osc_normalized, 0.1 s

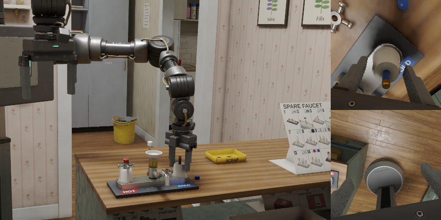R 599 -157 397, 0 0 -100, 0 -100 0, 110. L 546 414 73, 0 0 -100, 100 -2 0, 60. Base. Camera 1433 -717 550, -64 75 -19, 76 65 4

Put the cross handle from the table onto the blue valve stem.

[0.000, 0.000, 0.000, 0.000, 0.000, 0.000, -1.00, -0.004, -0.001, 0.117, 0.000, 0.001, 0.055, -0.09, 0.000, 0.000, 0.000]
